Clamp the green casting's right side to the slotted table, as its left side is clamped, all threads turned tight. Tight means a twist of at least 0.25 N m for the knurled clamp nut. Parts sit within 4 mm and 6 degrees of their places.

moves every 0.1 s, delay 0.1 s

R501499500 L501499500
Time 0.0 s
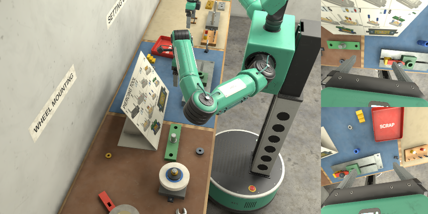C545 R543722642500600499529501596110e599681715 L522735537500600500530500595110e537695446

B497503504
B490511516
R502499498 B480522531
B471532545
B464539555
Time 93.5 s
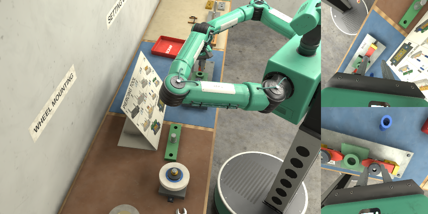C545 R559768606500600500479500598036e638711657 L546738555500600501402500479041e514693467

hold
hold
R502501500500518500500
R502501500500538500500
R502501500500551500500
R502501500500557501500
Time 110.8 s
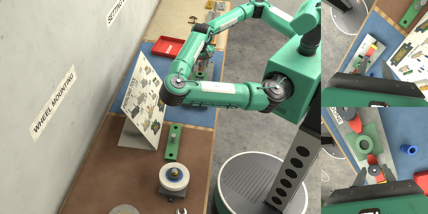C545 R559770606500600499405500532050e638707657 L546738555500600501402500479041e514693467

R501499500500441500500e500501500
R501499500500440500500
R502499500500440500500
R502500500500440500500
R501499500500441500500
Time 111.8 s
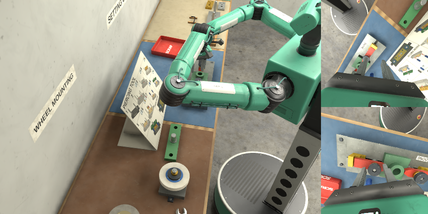C545 R559770606499600499528500404050e638710657 L546738555500600501402500479041e514693467

R501499500500440500500e500500500
R502499500500440500500
R502499500500440500500
R501499500500440500500
R501499500500440500500
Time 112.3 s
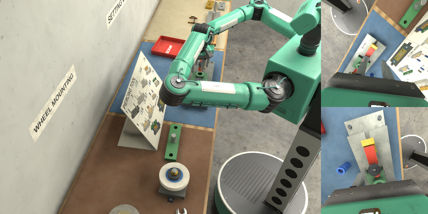C545 R559770606500600499598500482050e638710657 L546738555500600501402500479041e514693467

R501499499500440500500
R502499500500440500500
R502499500500440500500
R502500500500440500500
R501500500500442500500
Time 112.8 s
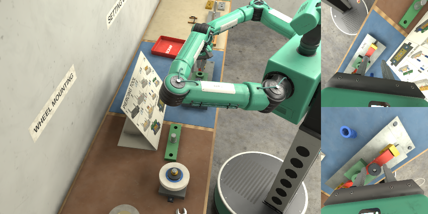C545 R559769606500600499568501574050e638712657 L546738555500600501402500479041e514693467

R501499500500449500500
R501499500500459500460
R501499500501476500460
R501499500501492500460
R502499500500499500500
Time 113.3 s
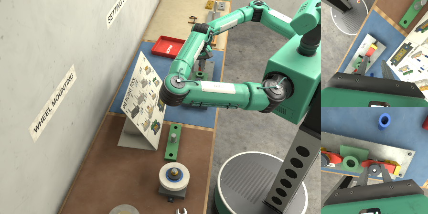C545 R559770606500600499482501598036e638712657 L546738555500600501402500479041e514693467

hold
hold
R501499500500519501500e500498500
R501499500500538500500
R501499500500551500500
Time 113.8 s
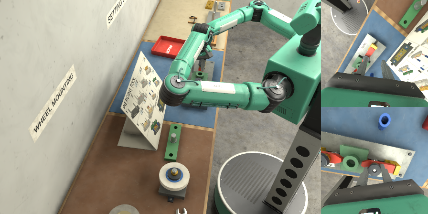C545 R559770606500600499491501600036e638712657 L546738555500600501402500479041e514692467

R502499500500556500500
R502499500500559501500
R502499500500560500500e499496499
R502499500500560500500
R501499500500560500500
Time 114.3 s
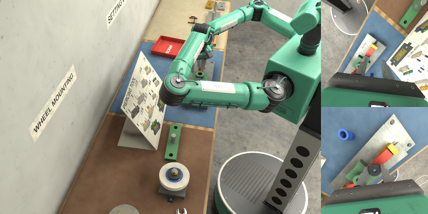C545 R559770606499600499581501559036e638711657 L546738555500600501402500479041e514693467

R501499500500560500500
R502499500500561500500
R502499500500560501500
R502499500500560500500
R501499500500560500500
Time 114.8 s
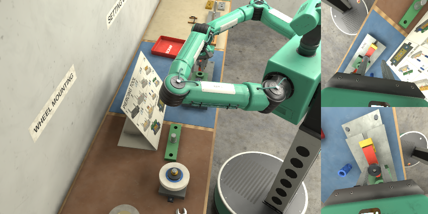C545 R559770606499600500589500454036e638710657 L546738555500600501402500479041e514693467

R501499500500560500500e499495499
R501499500500560500500
R501499500500560500500
R501499500500560501500
R502499500500561501500
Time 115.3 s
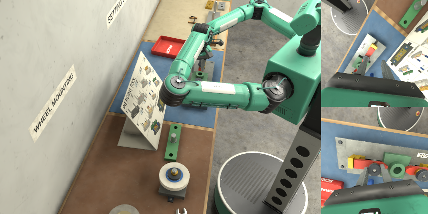C545 R559770606500600499499499400036e638709657 L546738555500600501402500479041e514693467

R502499500500560500500
R501499500500560500500
R501499500500560500500
R501499500500560500500
R501499500500560500500e499495499
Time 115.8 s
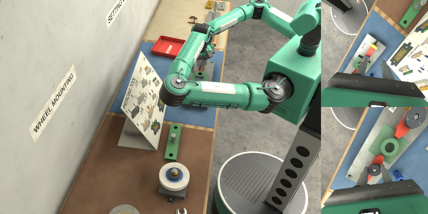C545 R559770606500600499410500457036e638708657 L546738555500600501402500479041e514693467

R501499500500559501500
R501499500500552501500
R501499500500541500514
R501499500500523500500
R501499500500508501500
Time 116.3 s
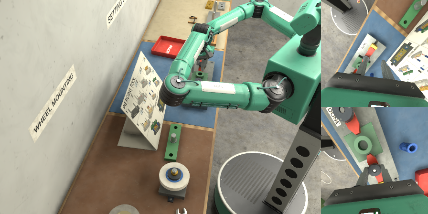C545 R559770606500600499414500551044e638706657 L546738555500600501402500479041e514693467

hold
R502499500500500500500
hold
hold
R501499500500481500500
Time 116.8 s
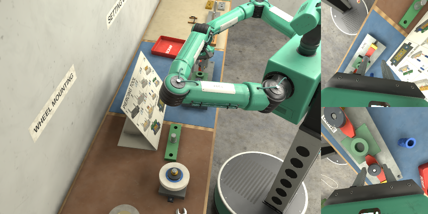C545 R559770606500600499418500557050e638706657 L546738555500600501402500479041e514693467

R502499500500462500500
R502499500500450500500
R501499500500443500500
R501499500500440500500
R502499499500440500500
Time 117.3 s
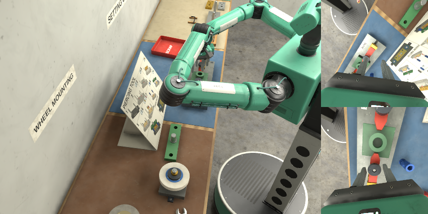C545 R559770606500600499402500481050e638707657 L546738555500600501402500479041e514693467

R502499500500440500500
R501499500500440500500
R501499500500440500500e500501500
R501500500500440501500
R502499500500440500500
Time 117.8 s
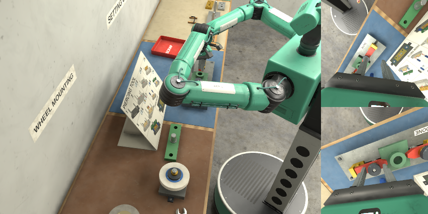C545 R559770606500600500473500404050e638709657 L546738555500600501402500479041e514693467

R502499500500439500500
R501499500500440500500
R501500500500440500500
R501499500500440500500
R502499500500440500500
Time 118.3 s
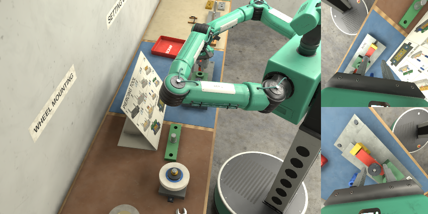C545 R559770606500600500575500434050e638710657 L546738555500600501402500479041e514693467

R502499500500440500500
R501499500500440500500
R501499500500440500500e500500500
R502499500500440500500
R502499500500440500500
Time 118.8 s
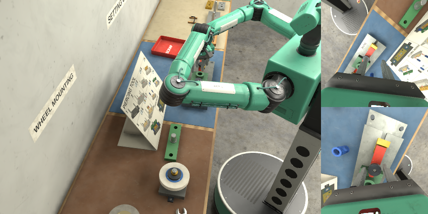C545 R559770606499600500593501538050e638711657 L546738555500600501402500479041e514693467

R501499500500440499500
R501499500500441500500
R501500500500442500500
R502500500501448500500
R502499500501458500460
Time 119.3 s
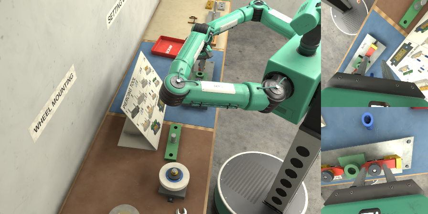C545 R559770606500600499519501598050e638712657 L546738555500600501402500479041e514693467

R501498500500476500460
R501499500500492500460
hold
hold
hold
R502499500500519500500
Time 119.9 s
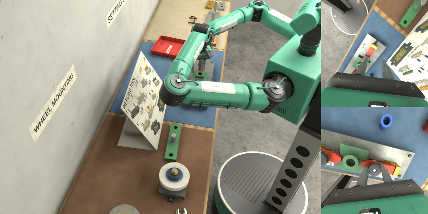C545 R559770606500600500480500598037e638712657 L546738555500600501402500479041e514693467

R502499500500538500500
R501499500500550500500e500498500
R501499500500556501500
R501499500500559501500
R501499500500560501500
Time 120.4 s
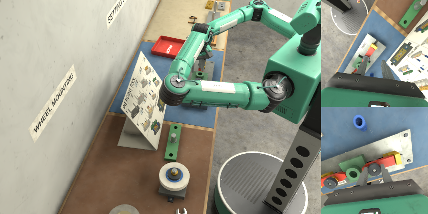C545 R559770606500600500546500589037e638711657 L546738555500600501402500479041e514692467

R501499500500561500500e499497499
R501499500500560500500
R501499500500560501500
R502499500500560501500
R501499500500560501500
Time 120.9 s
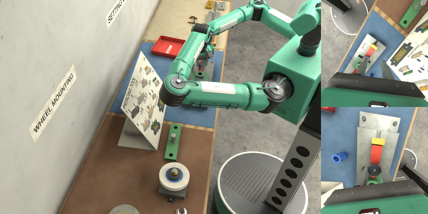C545 R559770606500600500600500509037e638711657 L546738555500600501402500479041e514693467

R501499500500560501500
R501499500500560500500
R501499500500561501500e500497500
R501499500500560501500
R501500500500560501500
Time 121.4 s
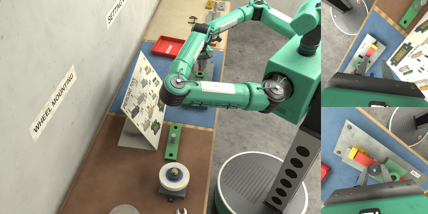C545 R559770606500600499552499415037e638710657 L546738555500600501402500479041e514693467

R502500500500560500500
R502500500500560500500e499496499
R502500500500560500500
R501499500500560500500
R501499500500561500500
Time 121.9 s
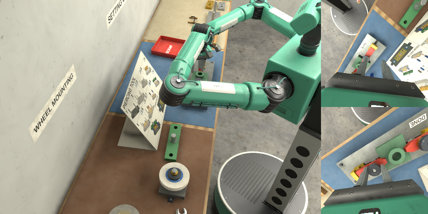C545 R559770606499600499447499415036e638708657 L546738555500600501402500479041e514693467

R501499500500558500500
R501499500500545500500
R501499500500484500500
hold
hold
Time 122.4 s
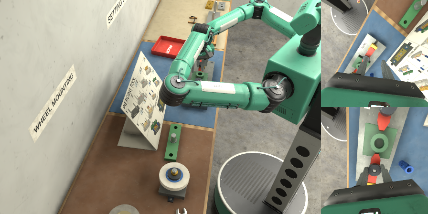C545 R559770606500600499401499486036e638708657 L546738555500600501402500479041e514693467

hold
hold
R501499500500499500515
hold
hold
hold
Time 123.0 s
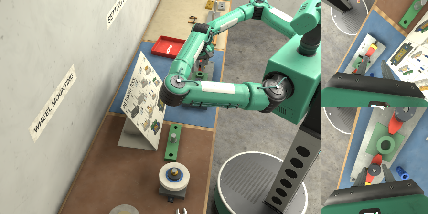C545 R559770606500600499407499463046e638708657 L546738555500600501402500479041e514693467

R502497500
R502490500
R504480499
R508467498
R514456497
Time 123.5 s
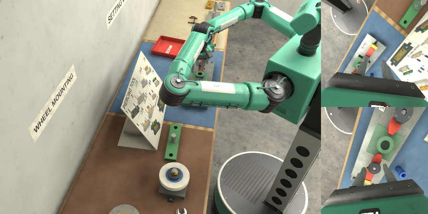C545 R559768606500600499408499462051e638706657 L546738555500600501402500479041e514693467

R524450495
R534451492
R543458490
R546468490
R542481491e524488509
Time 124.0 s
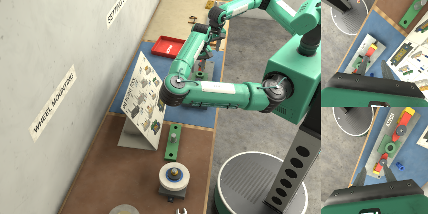C545 R571745603499600500408499462051e647694660 L546738555500600501402500479041e514693467

R533493493e519492507
R522498495e512498505
R512500497
R506500498
R502500499500500500500
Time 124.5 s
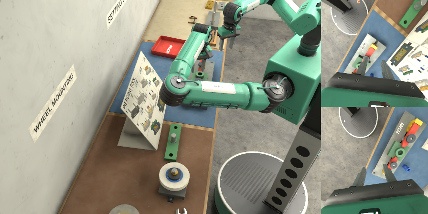C545 R588738599499600500408499462051e656690664 L546738555500600501402500479041e514693467

hold
hold
R502499500
hold
hold
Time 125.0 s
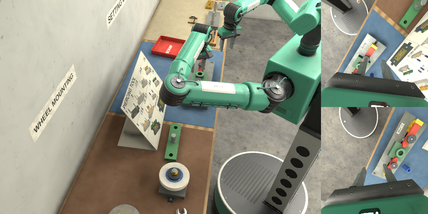C545 R588738599500600500408499462051e656690664 L546738555500600501402500479041e514693467

hold
hold
hold
hold
hold
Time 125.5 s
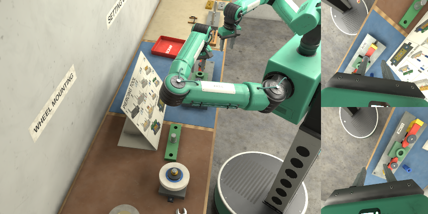C545 R588738599500600500408499462051e656690664 L546738555500600501402500479041e514693467

done
